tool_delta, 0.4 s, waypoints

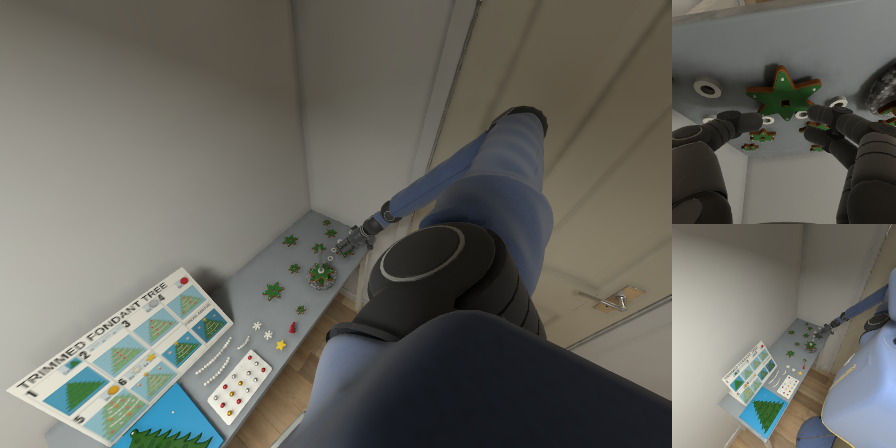R 44 856 762, -46 84 30, -67 -11 -73, 52, tips 0 -37 161, 15 37 164, -15 37 164. Base. Head -55 43. Camera 899, 0 68 73, 100 0 0

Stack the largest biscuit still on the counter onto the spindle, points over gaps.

R510498515500500501514t500493511i500506510m500507510 B500500500
